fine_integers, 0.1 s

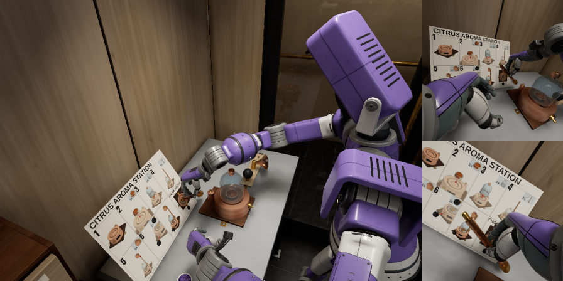R 561 48 990, 0 9 -100, 100 2 1, 8, tips 15 35 124, 26 58 126, 7 58 125, -10 43 56. L 397 217 1013, -7 -71 -70, -100 9 0, 44, tips 15 -17 124, 24 -76 125, 6 -76 125, -10 -40 66. Base. Camera 139 681 1749, 37 -74 -55, -91 -41 -5
56119,4810,98953,-21596,-21962,-1031,758,1501,3549,12398,2555,5798,12591,652,5816,12462,-990,4266,5570,39680,21711,101327,16600,-18234,6908,4439,1539,-1691,12390,2368,-7622,12495,594,-7639,12474,-1009,-4048,6599,0,0,0

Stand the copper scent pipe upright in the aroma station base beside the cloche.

56193,3777,100398,-21103,-21262,-2187,0,1994,5468,11687,2153,4360,12014,539,4967,12080,-987,4237,5604,39666,21715,101322,16605,-18237,6900,4445,1547,-1736,12390,2366,-7602,12491,591,-7584,12470,-1013,-4072,6538,4,-1,0
